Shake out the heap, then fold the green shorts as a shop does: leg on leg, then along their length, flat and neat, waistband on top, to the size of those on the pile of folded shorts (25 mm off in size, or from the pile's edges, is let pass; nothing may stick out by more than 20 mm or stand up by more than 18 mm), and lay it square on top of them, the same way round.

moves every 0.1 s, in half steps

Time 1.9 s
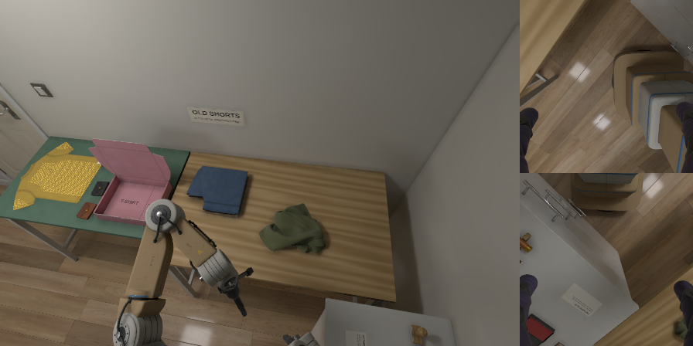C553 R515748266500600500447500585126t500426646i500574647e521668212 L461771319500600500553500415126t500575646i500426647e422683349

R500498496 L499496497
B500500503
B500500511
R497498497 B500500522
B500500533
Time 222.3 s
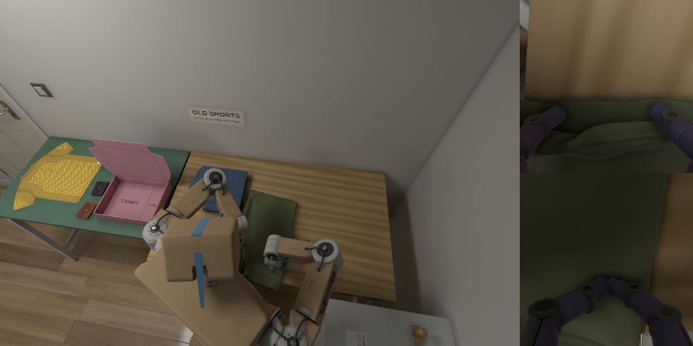C553 R501834363504598517596500474000t500496644i500506645e543741339 L459835377500600500490500600079t500549646i500453646e440742419

R498502481 L497500483
R499502484 L498498486i500498501
R499502488 L498498490
L499500493
R499502493 Li500497500
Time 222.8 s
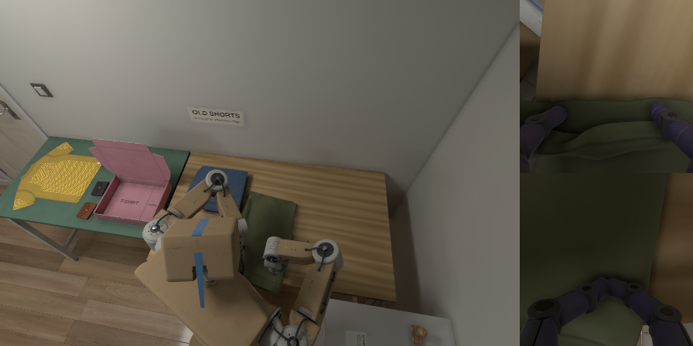C553 R501834361504599517596500474000t500496644i500505645e543741339 L458835375500600500490500600079t500549646i500454647e441742418

hold
Lt500499501
R500502496 Li500496500
R500500496 L499498497
R500488496t500518489i500470481 L499486497t500499500e506476496
R500474496t500500498i500493495e503470499 L499472497e508458497
R503464497t500487502i500510501e500454500 L503466497i500499500e503460499
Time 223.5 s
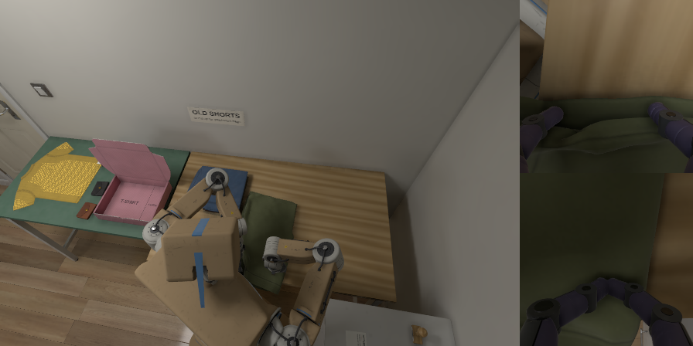C553 R501832361504599516596500474000t500495644i500505645e543738339 L458832375500600500490500600081t500548646i500450647e443738418

R505462498t500491501i500508501e506458496 L509466495i500502500e503468497
R512460497504506502500t500482502i500519502e513466491 L519470493500504500500t500501500
R519458498506514501500t500482501i500520501 L530474492502508501500
R525456498508520502500 L537484491502510501500
R531456499510524502500e525458479 L540490490500510500500
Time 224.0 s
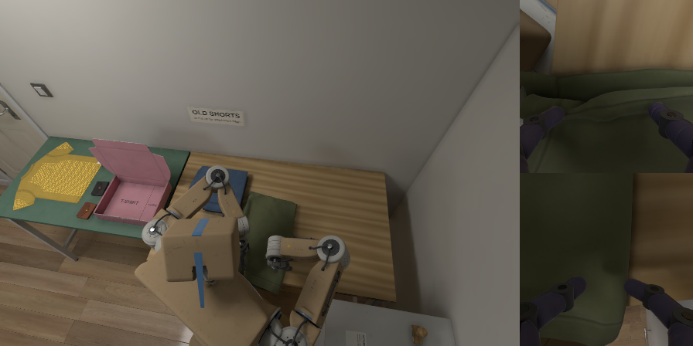C553 R505821361505598520594502465039t500471646i500527647e546728336 L465825373500600501495499600081t500549646i500452647e446731415

R533458500512526503500e525448474 L538502489500506500500
R536460499512526503500t500495500i500505500e529460471 L535512490
R539460500514526504500t500492500i500508500e536470466 L530518492
R543462502514526504500 L523520493
R545468503514526504500 L515522496
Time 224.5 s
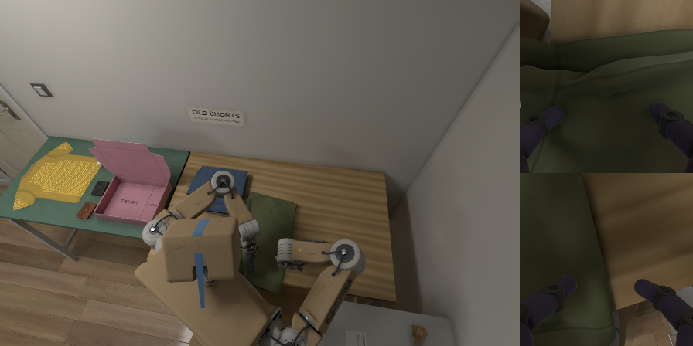C553 R516811361508595530582511444057t500462646i500536647e554717328 L474829371499600501498499600081t500549646i500452647e451734410

R546470506514524504500 L508518497
R548468506513524506500 L503516499
R544472505513522506500 L498514499
R525482503510514502500 L496508498
R506492501
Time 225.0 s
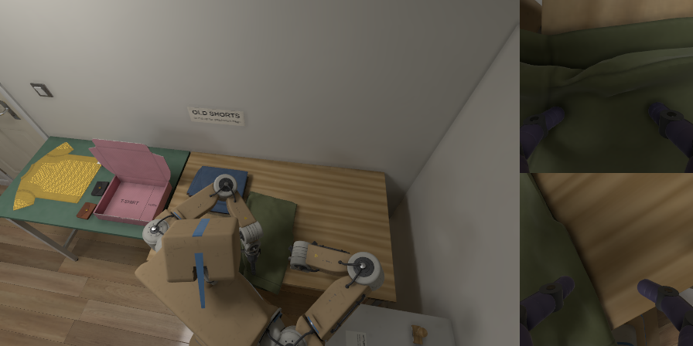C553 R528804363510591540569522431060t500461646i500538647e563714318 L475834371500600501498499600080t500549646i500452647e451738409

hold
L498498499
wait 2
R496498498
R496498500 L497500501
hold
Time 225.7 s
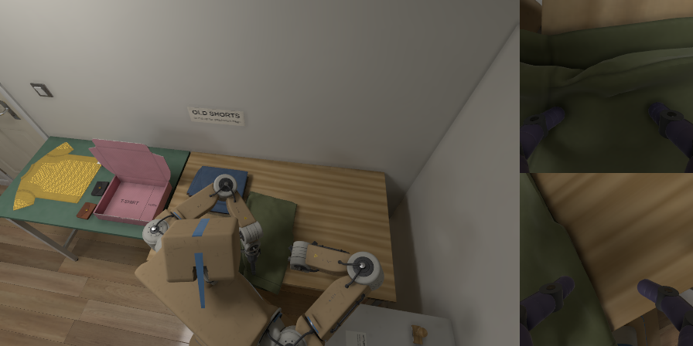C553 R528804363510591540569522431060t500461646i500538647e562714318 L475834371500600500498500600081t500549646i500452647e451738410

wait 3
Li500501499
hold
L498498499
L496498498i500501500
L496498500
L491498500500498500500
L488498501500496500500i500501501
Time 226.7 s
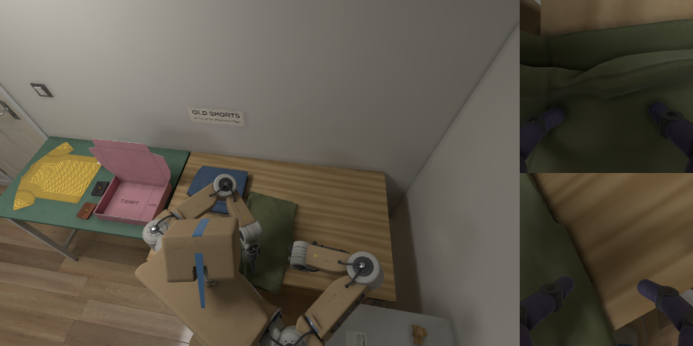C553 R528804363510591540569522431060t500461646i500538647e562715318 L474834371500600500497500600080t500549646i500452646e451738410

L484498501500494500500
L482498501501494498500
L479498502501494498500
L477500503500492500500
L477500503500492500500
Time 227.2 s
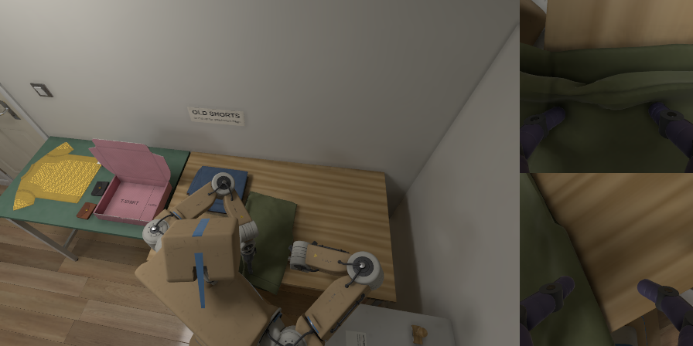C553 R527804363510591540569522431060t500461646i500538647e562715318 L470834372500600500491500600080t500549646i500452647e449738412

L477498503500492500500
L477498503500492500500
L477498503500492500500t500500499
L479498502502494501500i500500501
L484500501502494501500i500500501
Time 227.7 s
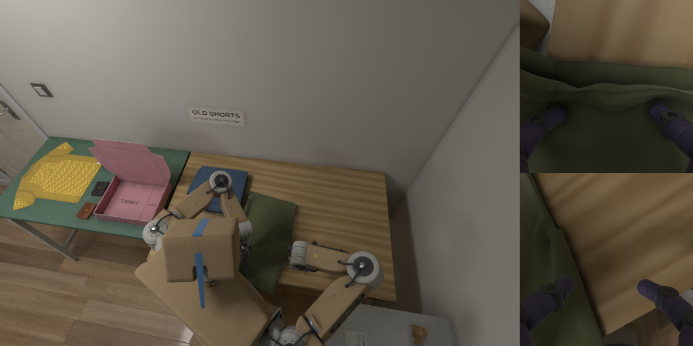C553 R527804363510591540569522431060t500461646i500538647e562715318 L464834373501600501483499599080t500549646i500452647e446739415

L488498501i500500501
L491498500499498502500i500500499
L494500499i500501499
L496500498500500500500
hold
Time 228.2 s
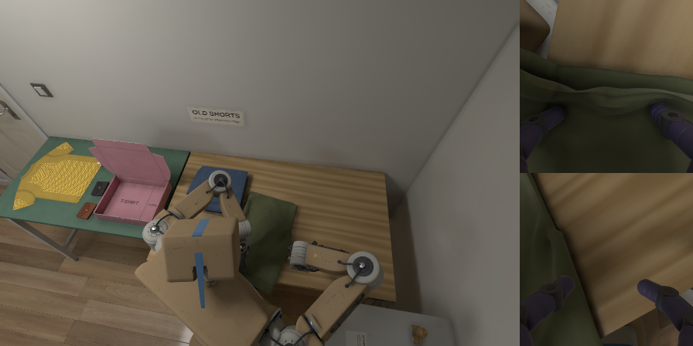C553 R527804363510591540569522431060t500461646i500538647e562715318 L463834373500600500482500598081t500549645i500452646e445739415

hold
hold
L498486499
L496474500
L494468499
L496468500t500494500i500506500e497464503
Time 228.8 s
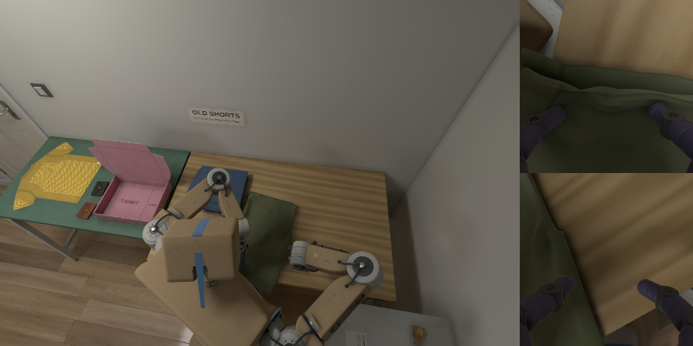C553 R527804363510591540569522431060t500461646i500538647e562715318 L462829373500600500482500598080t500549645i500452646e445736416

L493468501t500490500e495464502
L490468502e491468505
L487468505i500505500
L486466507t500496500i500509500
L483468508t500483497i500528495
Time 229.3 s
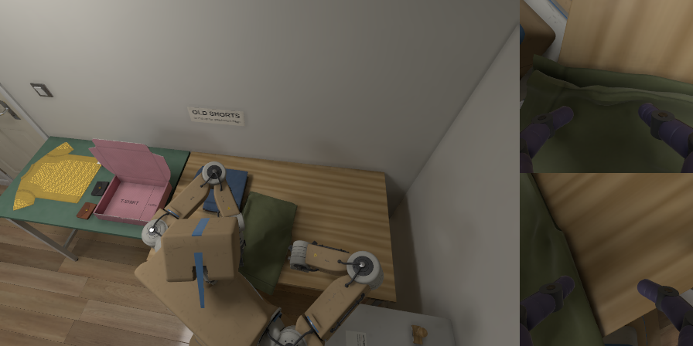C553 R527804363510591540569522431060t500461646i500538647e562714318 L460821375500600500482500598058t500537645i500463646e443727417

L481466507t500494500i500508500
L479466508t500505501i500494501
L481468509
L489480506i500491501
Lt500502500
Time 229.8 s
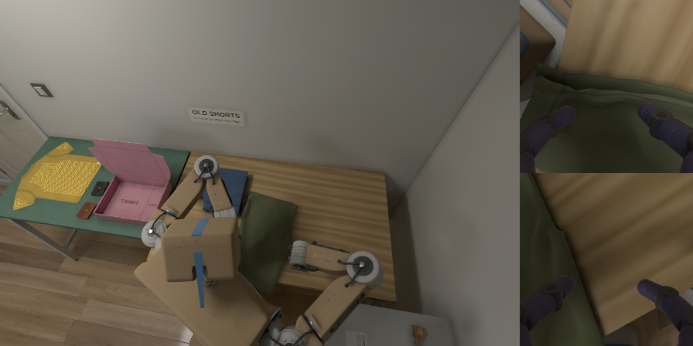C553 R527804363510591540569522431060t500461646i500538647e562714318 L456814377500600500482500598060t500539646i500463647e437720419

hold
L499498497
B499500501
B493498506
B482494515
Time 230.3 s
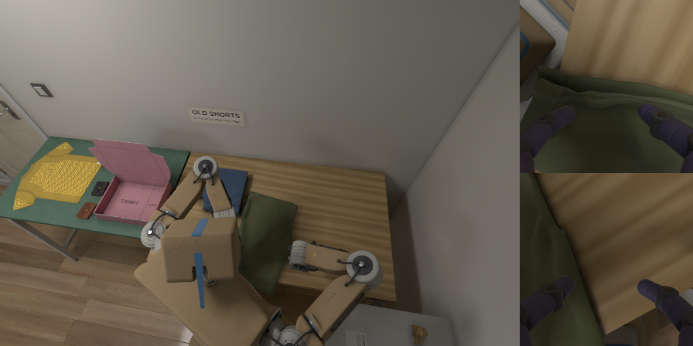C553 R526804363510591539570522432060t500461646i500538647e562714318 L455814376500600500480500598060t500539646i500462647e436720418

R496496494500500500500 B469489526
B457484536
L497496492 B449481543
B445480546
B442478549
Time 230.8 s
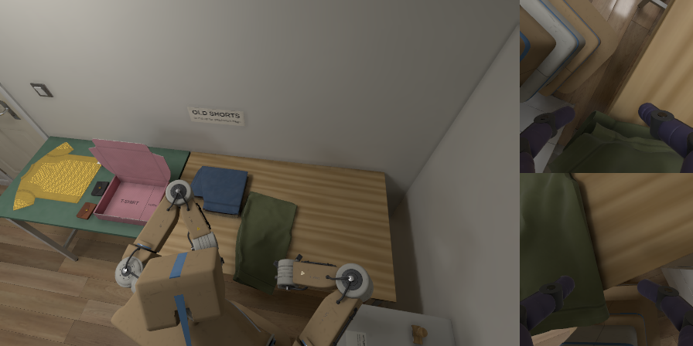C553 R510804347504591540579522443060t500461646i500538647e553714310 L438814349500600500466500594060t500539646i500462647e415720391

B444479547
B448480544
B456484537
B467488528
B480493517
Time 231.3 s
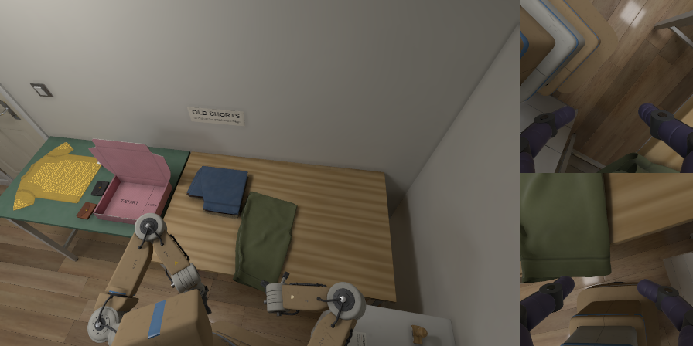C553 R499804331498591541586522454060t500461646i500538647e546715299 L427814323500600501454499589060t500539646i500462647e397720360

hold
hold
hold
hold
hold
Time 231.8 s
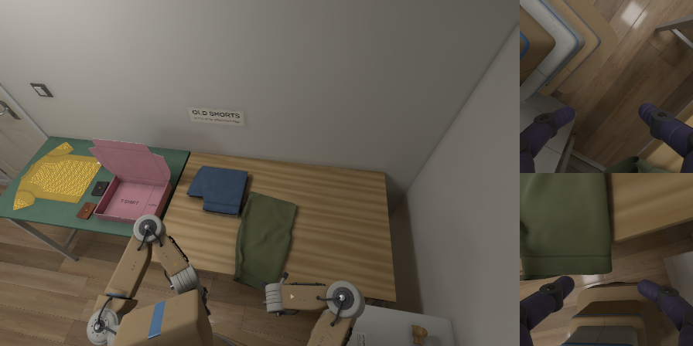C553 R498804331498591541586522455060t500461646i500538647e545714298 L426814322500600500453500588060t500539646i500462647e396720357

hold
hold
hold
hold
hold
R499494497 L499496497
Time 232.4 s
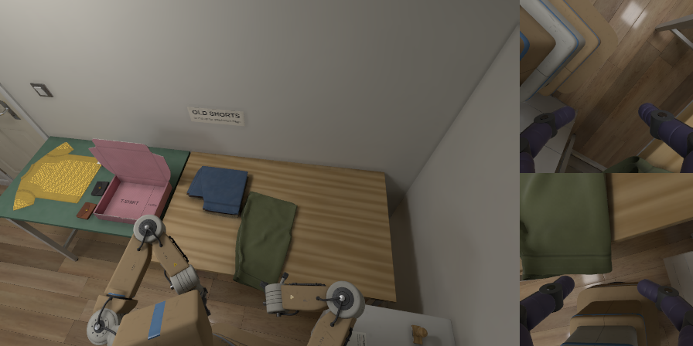C553 R498804331498591540586522455060t500461646i500538647e545714298 L426814322500600500453500588060t500539646i500462647e396720357

R499484497e511512501 L499484497e493508506
R499468497e516514503 L499468497e490506508
R498456499e514504502 L499456497e490496507
R498448499e511496501 L498448499e491488505
R499448497e509492500 L498448499e491484505
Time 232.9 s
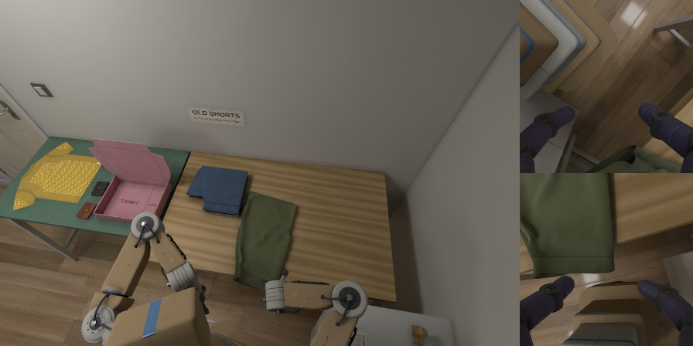C553 R498795331498591540586522455060t500461646i500538647e548715298 L426805323500600500453500588060t500539646i500462647e394719359

R499456497e506494501 L499458497e495484502
R499470497e504496502 L499472497e499486502
R499488497 L499486497e497496501
Re500500500 Le497500501
hold
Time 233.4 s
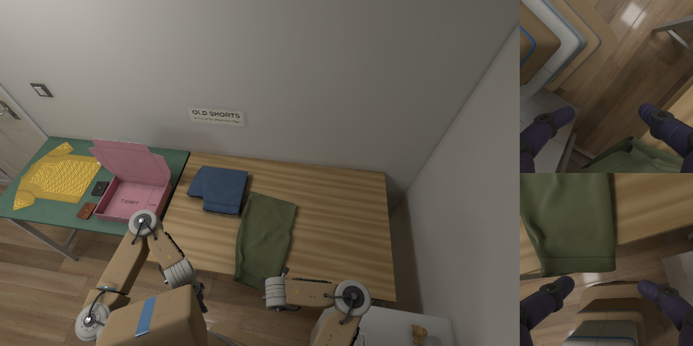C553 R498789331498591541586522455060t500461646i500538647e549713299 L426799323500600500453500588060t500539646i500462647e393716359

hold
hold
R500502496502502501500 L499502497499498497500
R498506495503502503500e507502494 L500506500498494495500e485498504
R498508495504502506500e510496492 L499508502499492493500
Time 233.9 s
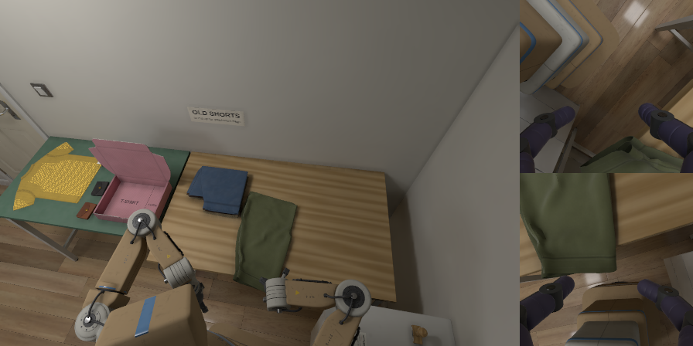C553 R498791331497591542585524454060t500461646i500538647e549713298 L426800323502600500451502587060t500539646i500462647e392716359

R499508493505502504500e510498493 L499506502499492493500e478500505
R500510491505504504500e506504496 L498508499497492492500e477498503
R499510493504504506500e510506493 L499508502500492491500e479498503
R499512493504504506500e512510492 L499510502498492490500e472510503
R500514491506504507500e512512492 L499512502498490490500
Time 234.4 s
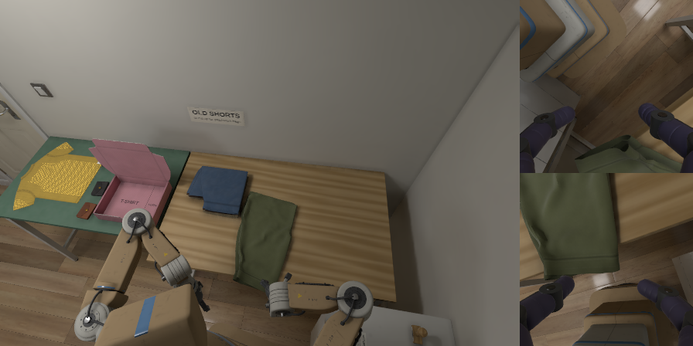C553 R499794329494589545582530452060t500461646i500538647e551714297 L427803324510599498444507583060t500539646i500462647e387717360

R498514490506504507500e515524491 L501512503497490488500
R498516490506504507500e518538489 L499514502497488488500
R500518491507504508500e522538486 L498514504498486486500
R501520489507504510500e523540478 L501516503496486485500
R499520488508506510500e526544477 L503516503496486485500
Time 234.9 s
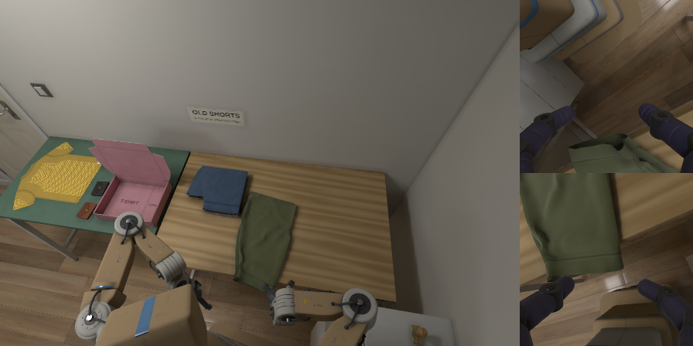C553 R498800327489585551578539451060t500461646i500538647e555722294 L427808325523597497437517575060t500539646i500462647e376724362

R498520490510506511500e529546469 L503518503497484483500
R497524488509506513500 L503522503496482480500
R499526488509508513500 L502522505496480480500
R499526488509508513500 L504520506497480479500
R497526488511508514500 L504522506495480478500
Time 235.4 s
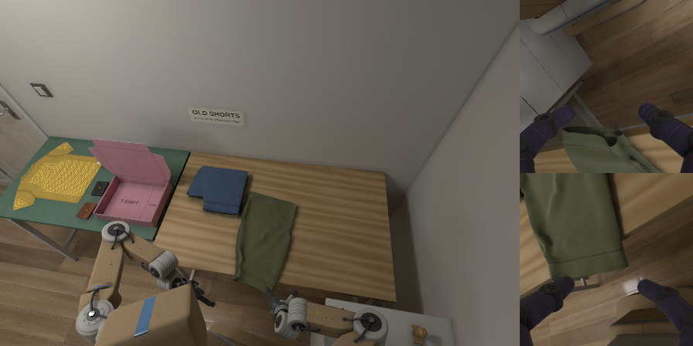C553 R498807325484579558569552449060t500461646i500538647e563736283 L429814327540592498429532562060t500539646i500462647e360736359

R495526487512508517500 L504524506494478475500
R497526488512508517500 L504524506494476475500
R500526491515508516500 L506524507494476475500
R502524495517510516500 L507522508495476473500
R506524496517510516500 L507522510495474473500
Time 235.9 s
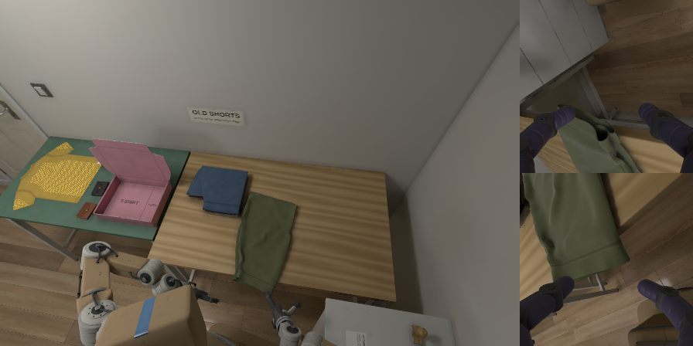C553 R498816323479571567556565449060t500461646i500538647e568758253 L431821329558581504426551543060t500539646i500462647e339749346

R506526496517510516500 L506522511495474472500
R502526496518510517500 L508522510495474472500
R500526496518512519500 L508522510494474471500
R498526495516512518500 L511520509494474471500
R497526497516510518500 L514518508496474470500
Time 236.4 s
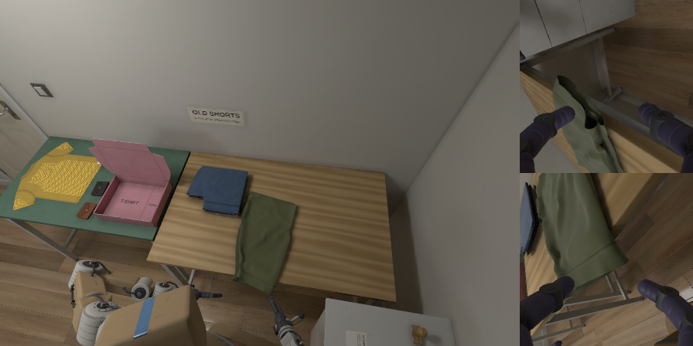C553 R498823322476558578540579454060t500461646i500538647e564767241 L434828333574566515432570522060t500539646i500462647e330758333

R497524497517510516500 L514516508495474472500
R499522497515510516500 L512516508495474472500
R499520497513510515500 L513514506495474473500
R497520497513510515500 L515514507495474473500
R498518499511510514500 L515512507496476476500
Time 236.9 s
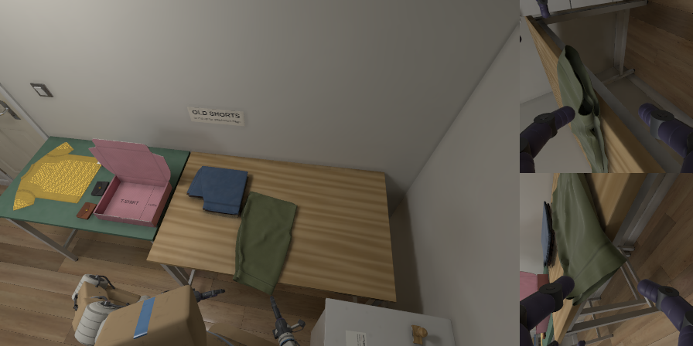C553 R498830322476544587524589462060t500461646i500538647e558773237 L437832336582549530448585504060t500539646i500462647e332768324

R498516499511508514500 L515510507496478476500e524536476
R498516499511508514500 L513508506495480478500
R500516500509508513500 L513508506497480479500
R497514501508508512500 L511508505498480481500
R497512501508508510500 L511506505497482483500
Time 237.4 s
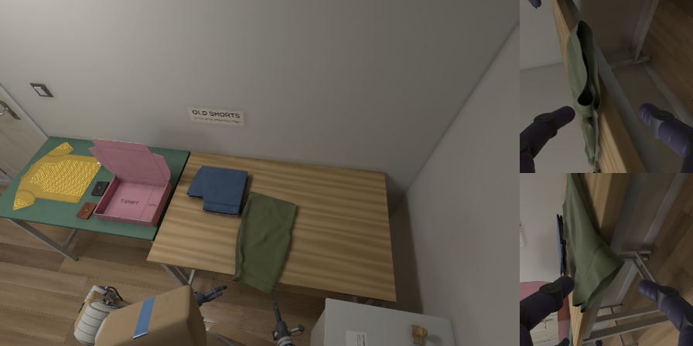C553 R498834323478532592509595469060t500461646i500538647e550779235 L440835338583533545467594491060t500539646i500462647e339779315

R497510501509506509500 L509506504496484485500
R500508500507506508500 L508506506496484485500
R500508500507506510500 L509506504498486486500
R500506500506506507500 L507504503497488488500
R498506499506504507500 L505502502498488490500
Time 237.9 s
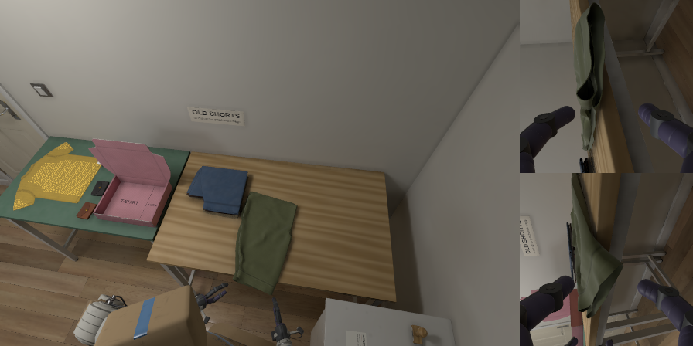C553 R498837323480525595501597474060t500461646i500538647e546782234 L442837340581525553479597485060t500539646i500462647e344783310

R497504501506504507500 L506502501498490490500
R499504502504504506500 L505502502498490490500
R497504501504504506500 L505500502497490492500
R498504499505504504500 L505500502499492493500
R500502500503502503500 L505502502499492493500
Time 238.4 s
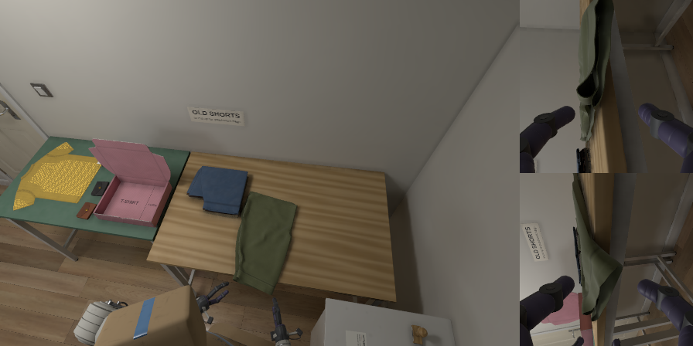C553 R497838324482520596495598479060t500461646i500538647e541785234 L444837341578520559488598482060t500539646i500462647e348787305

R499502502503502503500 L504500502499492493500
R499502502503502503500 L504500502498494495500
hold
R498498499502502501500
hold
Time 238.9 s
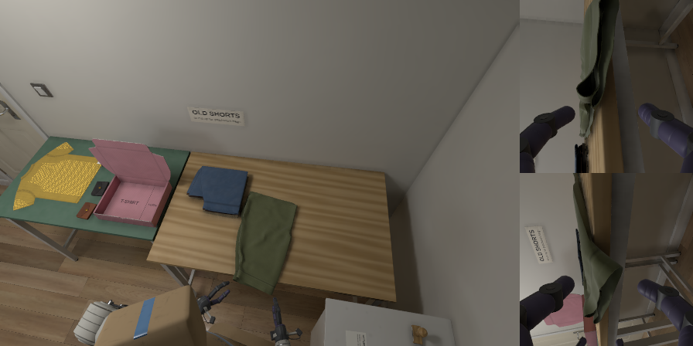C553 R497839324483518597493598481060t500461646i500538647e539786234 L445838342577518562492598481060t500539646i500462647e351789303

R499498497500500500500
R497498501 L500496500
R493502521 L514494508501498498500
R489508539 L527490519
R490508546 L529490522
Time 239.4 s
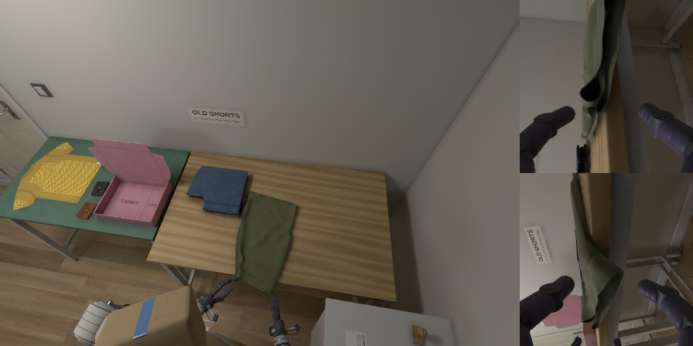C553 R496840330483518597493598481060t500461646i500538647e537787237 L449837345576517562493598481060t500539646i500462647e353789303

R490506546 L529492522498500499500
R490502537 L527492519
R490500531 L525492518
R493498525 L521496516
R494492522 L520496514
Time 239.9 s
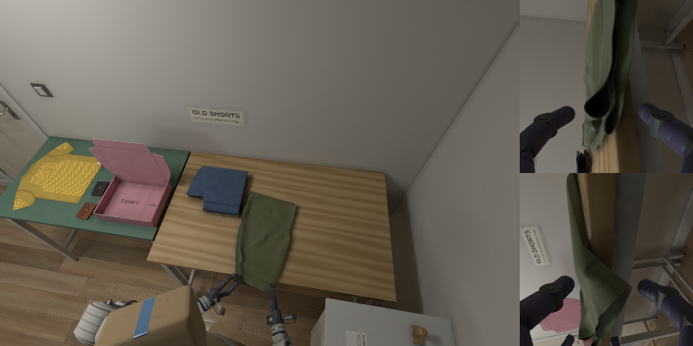C553 R494841339483518597493598481060t500461646i500538647e533789244 L455836350576518562494598480060t500539646i500462647e358790306

R496492518 L518496513
R495490515 L517498512
R498492510 L510498507
hold
hold
hold
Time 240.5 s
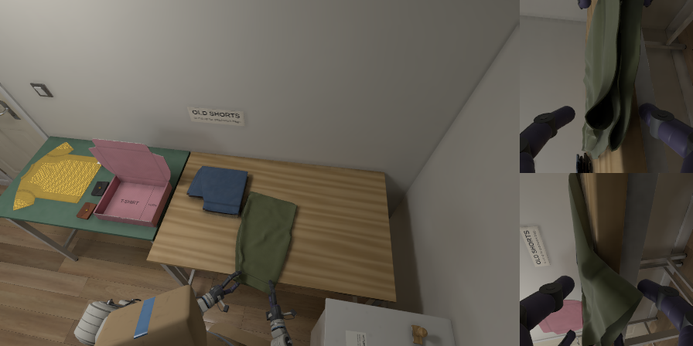C553 R493840342483518597493598480060t500461646i500538647e533789246 L458836352576518562494598480060t500539646i500462647e361790307

R498496499t500503500i500495500 L499498497502502501500t500497500i500505499e501498512
Rt500511498i500484497 L501496498501502503500t500489498i500516497e499498513
R499494502t500502500i500498500 Lt500495500i500505500e499498506
R499492502t500511498i500485497 L500494500t500493499i500509499
R499492502t500502500i500501501 Lt500485497i500520495
